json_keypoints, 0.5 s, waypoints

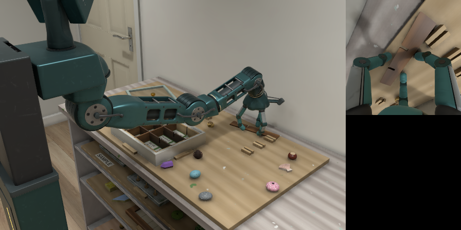R 733 -50 35, 0 0 -100, -97 -23 0, 61, tips 0 -39 152, 33 19 152, -34 20 152. Base. Camera -258 -804 694, 55 71 -45, 79 -62 -1
{"arm": {"points": [733.2, -50.1, 154.5, 772.1, -40.7, 34.4, 693.4, -59.2, 34.7], "thumb": [0.0, -38.9, 152.3], "index": [33.2, 19.1, 152.3], "middle": [-33.8, 19.5, 152.2]}, "base": [0.0, 0.0, 0.000]}

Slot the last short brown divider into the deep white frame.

{"arm": {"points": [732.7, -50.0, 153.1, 767.0, -41.9, 33.0, 697.7, -57.7, 33.2], "thumb": [0.0, -33.9, 152.3], "index": [29.2, 17.1, 152.3], "middle": [-29.8, 17.5, 152.2]}}
